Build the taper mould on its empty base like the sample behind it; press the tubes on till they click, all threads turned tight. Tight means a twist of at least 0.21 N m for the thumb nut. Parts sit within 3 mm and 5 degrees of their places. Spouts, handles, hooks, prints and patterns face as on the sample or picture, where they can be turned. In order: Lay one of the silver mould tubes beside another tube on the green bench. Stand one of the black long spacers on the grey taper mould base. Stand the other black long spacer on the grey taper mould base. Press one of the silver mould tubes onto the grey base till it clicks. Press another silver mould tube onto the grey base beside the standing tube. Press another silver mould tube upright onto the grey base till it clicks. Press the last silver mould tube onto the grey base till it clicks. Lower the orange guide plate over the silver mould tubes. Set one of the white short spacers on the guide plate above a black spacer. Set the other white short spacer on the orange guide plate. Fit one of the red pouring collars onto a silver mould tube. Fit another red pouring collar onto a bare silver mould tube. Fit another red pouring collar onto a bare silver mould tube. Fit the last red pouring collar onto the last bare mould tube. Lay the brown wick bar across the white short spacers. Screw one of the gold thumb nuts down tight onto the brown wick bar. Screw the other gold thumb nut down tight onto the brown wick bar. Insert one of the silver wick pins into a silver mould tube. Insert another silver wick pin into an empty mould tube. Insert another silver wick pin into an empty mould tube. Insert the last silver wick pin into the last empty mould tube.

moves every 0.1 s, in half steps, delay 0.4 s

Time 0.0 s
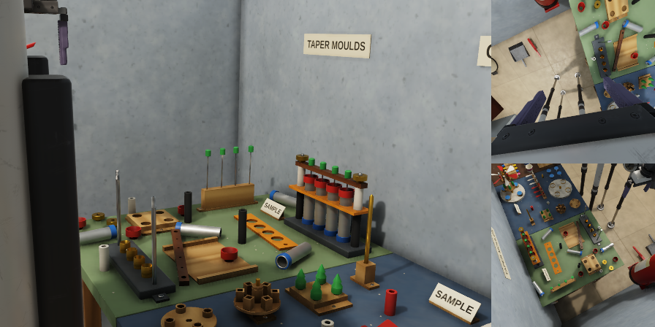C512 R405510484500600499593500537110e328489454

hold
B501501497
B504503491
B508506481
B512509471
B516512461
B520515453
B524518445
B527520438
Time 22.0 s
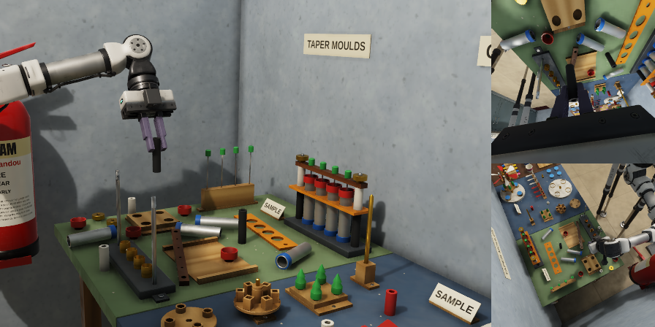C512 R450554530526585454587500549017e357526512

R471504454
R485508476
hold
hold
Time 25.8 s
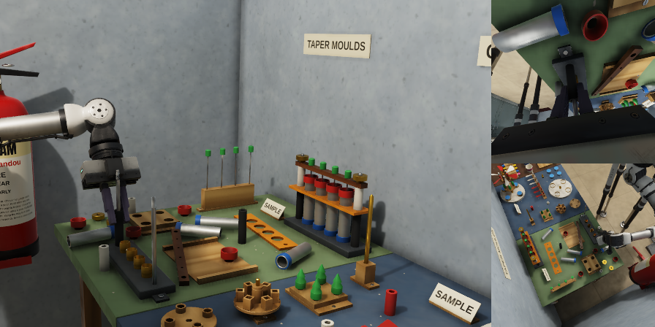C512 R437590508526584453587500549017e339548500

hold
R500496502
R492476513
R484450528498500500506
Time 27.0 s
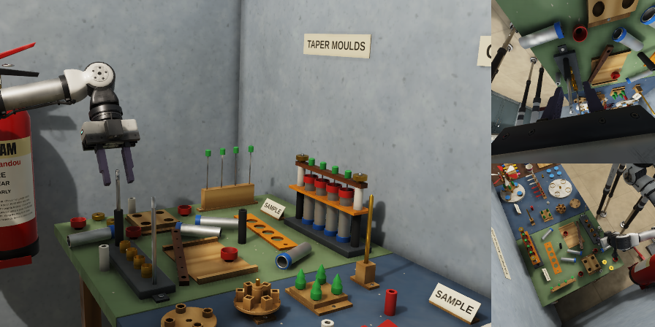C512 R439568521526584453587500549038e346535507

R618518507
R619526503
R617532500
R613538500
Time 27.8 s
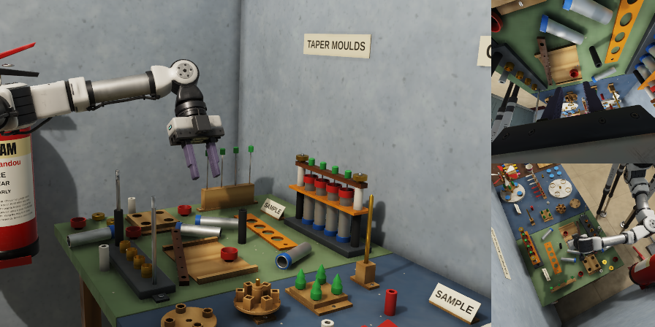C512 R485572526525585453587501549038e387533519

R520528500
hold
hold
hold
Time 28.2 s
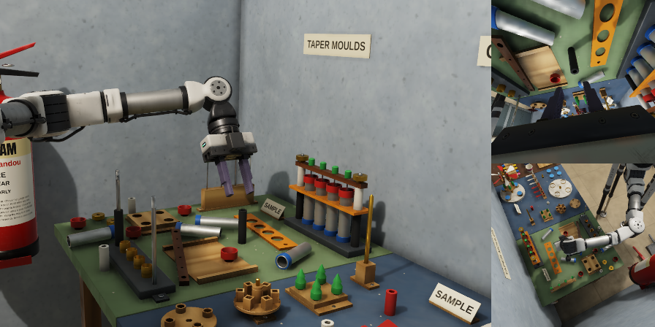C512 R499581526525585453587501549038e401536518

R500518500
R500538500
R500550500
R500548500500500500470
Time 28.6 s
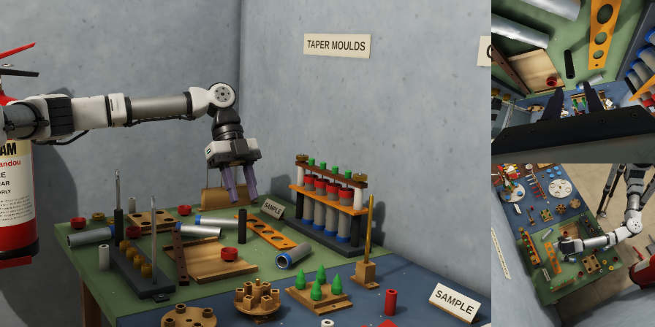C512 R500582526526585454587500549038e401537518

R500540500
R500530500
R500516500
hold
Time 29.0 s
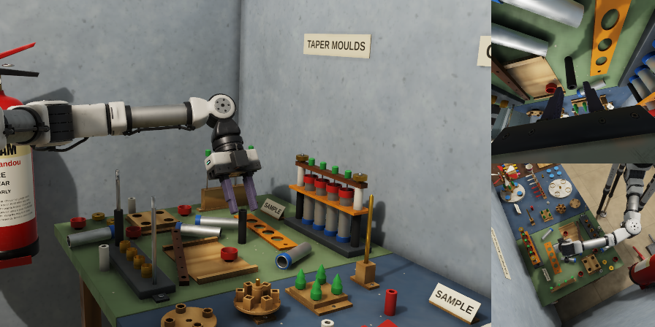C512 R500590526526585454587500549038e401541518

hold
hold
hold
R498472498
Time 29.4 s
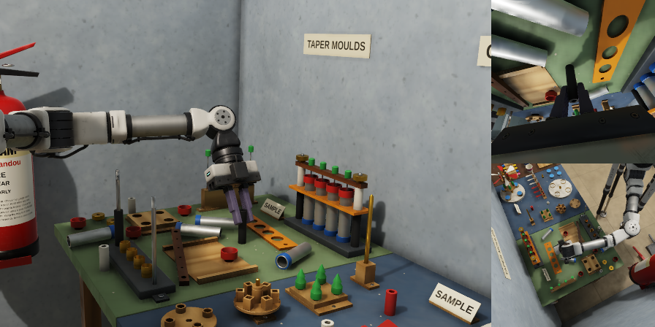C512 R500594526526585454587500549017e401543518

R495442493
R486414480
R476404463e465450508
R466404445
R458412434
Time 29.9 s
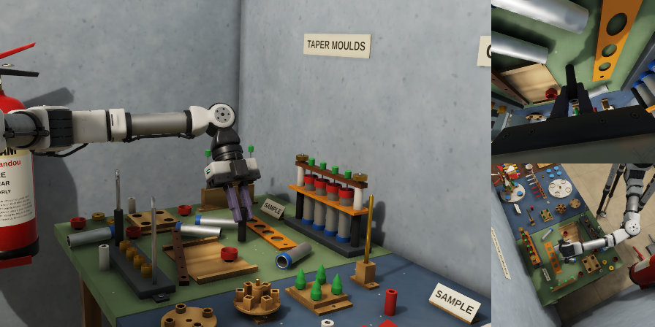C512 R499589525526585454587500549017e400541518

R451422425
R449428421
R446436415
R444442413
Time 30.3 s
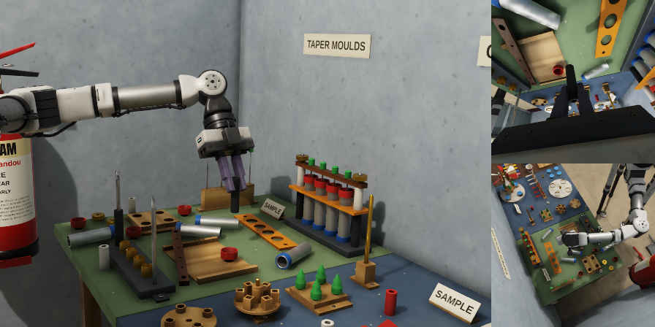C512 R493570515526585454587500549017e391532519

R443446410
R443450408
R441456406
R439464406
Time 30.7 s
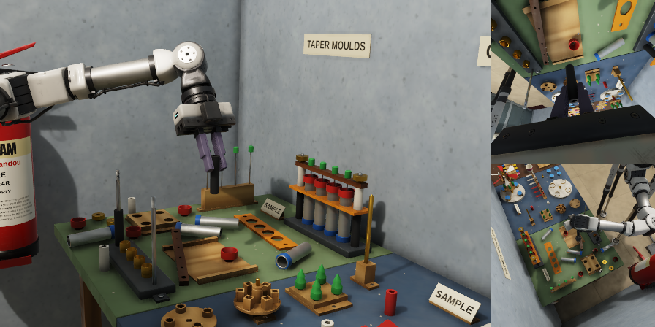C512 R483557498526585454587500549017e379526518

R442474412e453480486
R450484419
R461500437
R473514454
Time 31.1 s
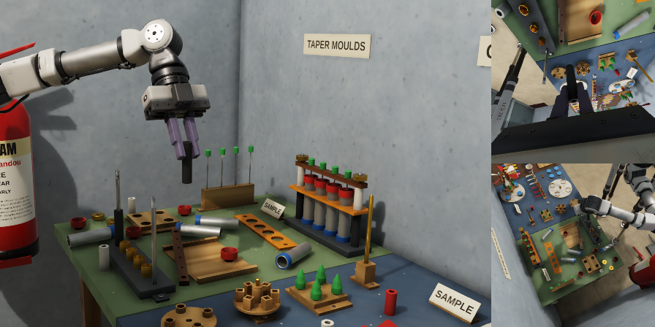C512 R471548480526585454587500549017e369522516

R485514478
hold
R500500500
hold
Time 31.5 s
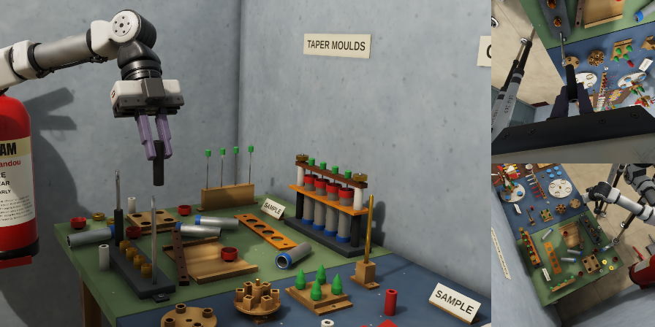C512 R462547466526585453587501549017e362520514

hold
hold
hold
R500502500
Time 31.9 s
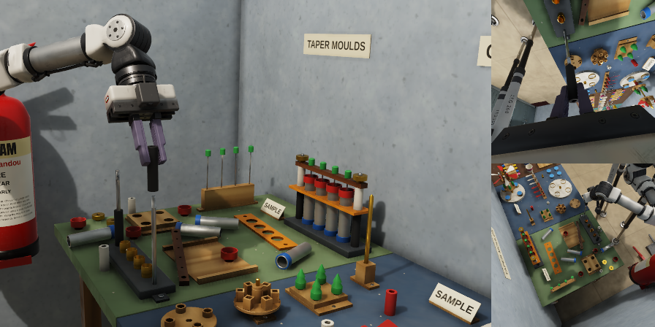C512 R462548465526584453587501549017e362521514

R500506500
R500510500
R500512500
R498512500
R498512500
R500512500
R500510500
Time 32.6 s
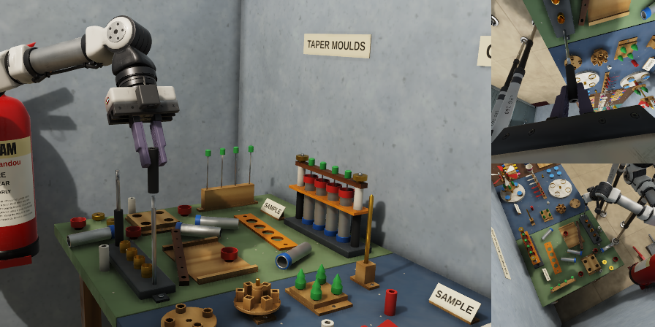C512 R462549465526584453587501549017e361522514

R500506500
hold
hold
R500520500
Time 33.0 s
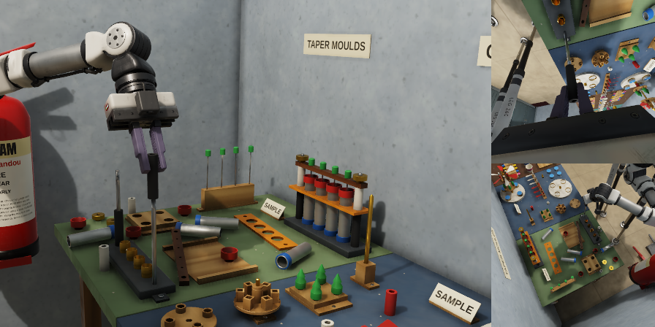C512 R462552465526584453587501549017e361523514

R500542500
R500562500
R500570500
R500576500
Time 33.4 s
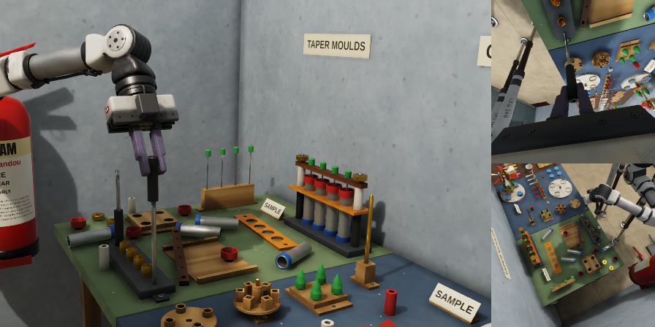C512 R462552465526584453587501549017e361524514

R500576500
R500574500
R500572500
R500568500
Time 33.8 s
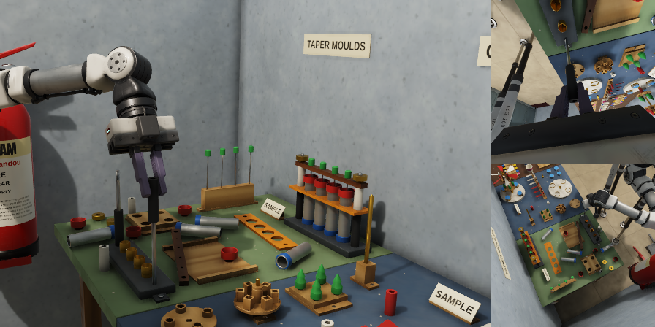C512 R462565465526584453587501549017e359531513

R500562500502498500500
R500550502
R500536502
R500520500
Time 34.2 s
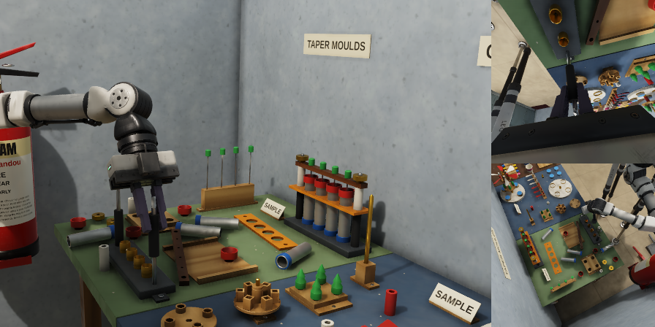C512 R462580465526584453587501549017e358538513

hold
hold
R500500500500500502515
hold
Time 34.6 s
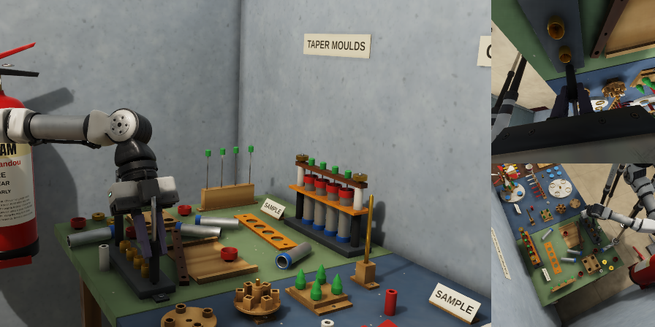C512 R461590465526585453587501550017e358542512

hold
hold
hold
hold
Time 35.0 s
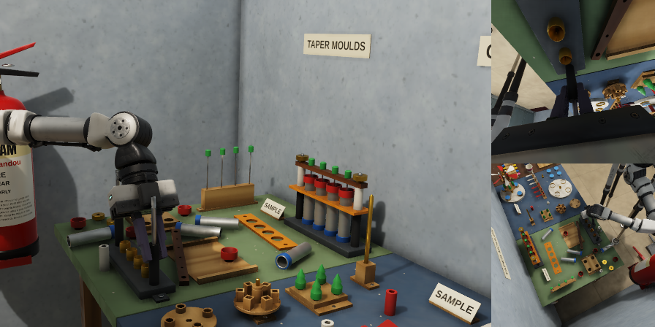C512 R461590465525585454587501550017e358541512

R498496502
R492476513500500498500
R486454529502498500514
R491446553509488505500
R503450573517478510500
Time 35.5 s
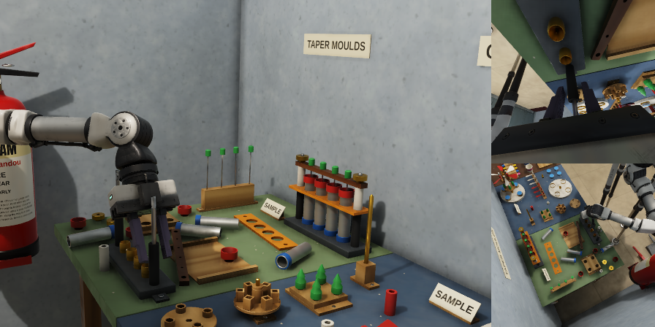C512 R461590465525585454587501550032e358541512

R518464585522472515500
R529478590522470517500
R535490593522470519500
R537494593520470519500
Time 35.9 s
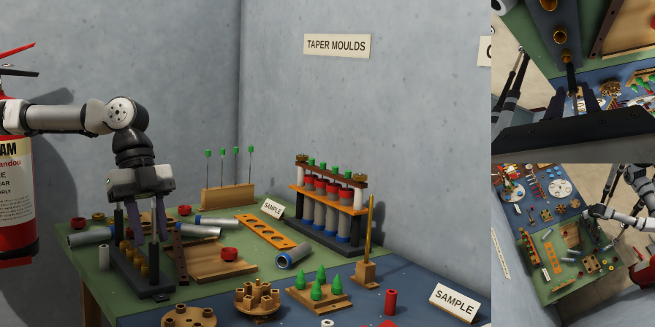C512 R460581473526587459584500554043e355533512

R539498591520470521500
R539502591518470520500
R539506591518470520500
R537510591517470522500
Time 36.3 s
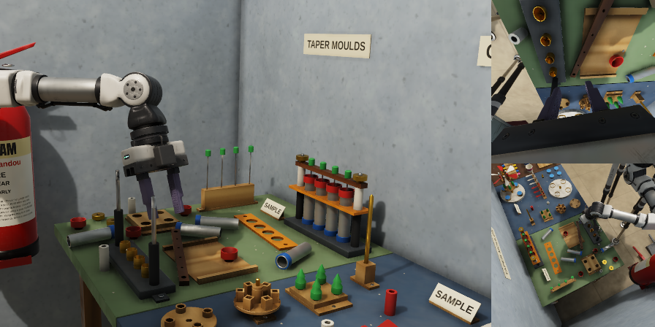C512 R465577491521595477571501570046e364520515

R540512588515470524500
R540514586513470524500
R540516586513470524500
R538520583511470526500
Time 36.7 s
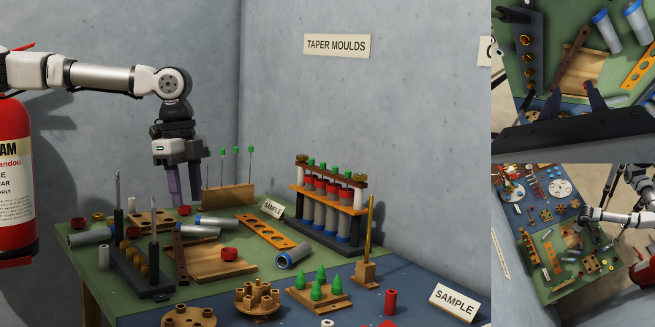C512 R473578510510599493555501584046e379512517

R538524581511470528500
R537528579509470527500
R535536575507472525500
R532542566505474525500
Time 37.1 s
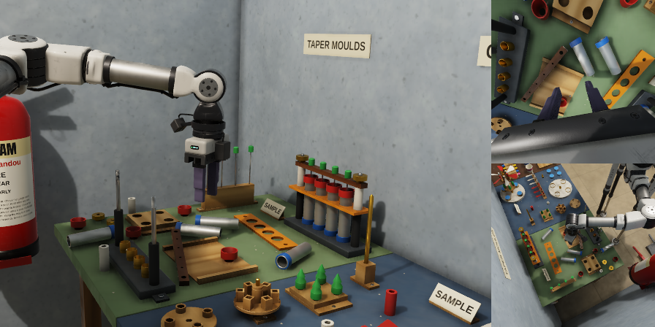C512 R481581528493600502535501593046e399510517

R524548547503478523500
R515546528504482519500
R504532513503490510500
hold
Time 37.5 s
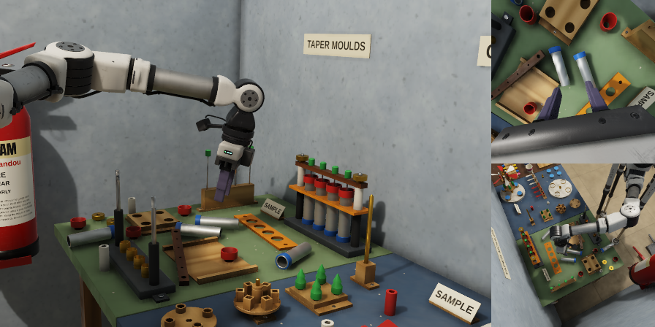C512 R488587544474596504515501599046e422517513

hold
hold
R500518500
R498534500
